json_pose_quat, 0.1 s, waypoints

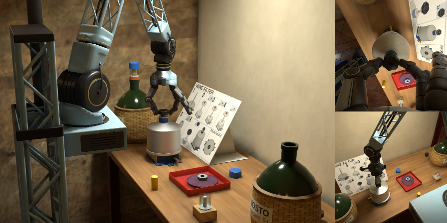R 449 314 221, 0 1 -100, 95 -30 0, 39, tips 0 -33 175, 30 111 168, 0 29 177, -30 108 170. Camera -205 -1573 774, 32 91 -27, 94 -34 0
{"arm": {"position": [0.449, 0.314, 0.221], "rotation": [0.002, -0.806, -0.592, -0.004], "gripper": 0.039, "thumb": [0.000, -0.033, 0.175], "index": [0.030, 0.111, 0.168], "middle": [0.000, 0.029, 0.177], "ring": [-0.030, 0.108, 0.170]}}

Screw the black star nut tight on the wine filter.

{"arm": {"position": [0.449, 0.315, 0.221], "rotation": [0.002, -0.872, -0.490, -0.004], "gripper": 0.024, "thumb": [0.000, -0.010, 0.168], "index": [0.030, 0.100, 0.174], "middle": [0.000, -0.004, 0.164], "ring": [-0.030, 0.099, 0.175]}}
